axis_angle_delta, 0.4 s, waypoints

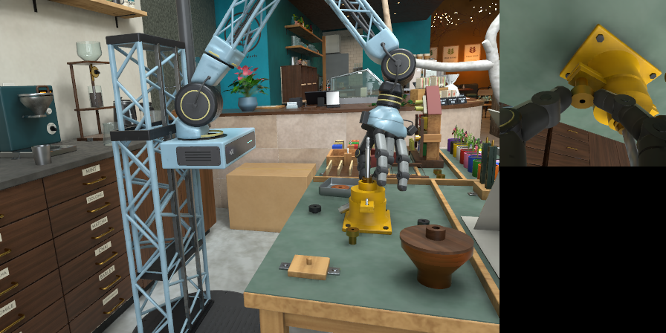R 575 -125 106, -24 -20 -95, 51 -86 5, 21, tips 0 -24 175, 30 95 176, 0 21 177, -30 98 176. Camera 544 -1109 349, -28 94 -21, 96 27 -6

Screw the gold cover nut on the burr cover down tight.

position: -0.3 0.0 0.0; rotation: 0.00 -0.01 1.00 22.9; gripper: 2.4; thumb: 0.0 -0.1 0.0; index: 0.0 0.0 -0.1; middle: 0.0 0.2 0.0; ring: 0.0 0.0 0.0
